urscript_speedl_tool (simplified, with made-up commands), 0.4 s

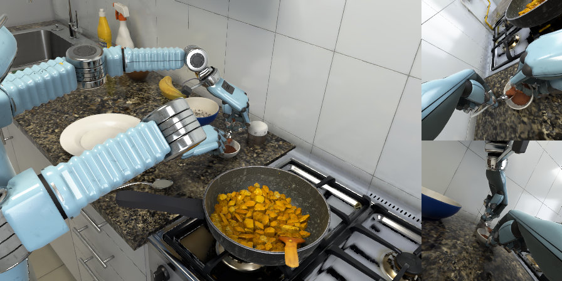R 42 632 935, 27 88 40, 80 -43 41, 0, tips 18 81 126, 18 97 128, 7 72 79, -9 64 62, -21 62 55. L 96 594 1009, -13 96 26, -95 -20 24, 0, tips 18 -80 126, 18 -97 127, 6 -73 78, -10 -63 62, -21 -62 55. Camera 666, 3 54 84, 100 -5 0

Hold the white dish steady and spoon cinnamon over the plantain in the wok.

right: speedl(in_tool([0.000, 0.000, 0.000, 0.00, 0.00, 0.00]), a=5)
right: rq_move(255)
right: set_thumb([0.000, 0.000, 0.000])
right: set_index([0.000, 0.000, 0.000])
right: set_middle([0.000, 0.000, 0.000])
right: set_ring([0.000, 0.000, 0.000])
right: set_little([0.000, 0.000, 0.000])
left: speedl(in_tool([0.015, 0.009, 0.001, -0.46, -0.55, -0.02]), a=5)
left: rq_move(255)
left: set_thumb([0.000, 0.000, 0.000])
left: set_index([0.000, 0.000, 0.000])
left: set_middle([0.000, 0.000, 0.000])
left: set_ring([0.000, 0.000, 0.000])
left: set_little([0.000, 0.000, 0.000])
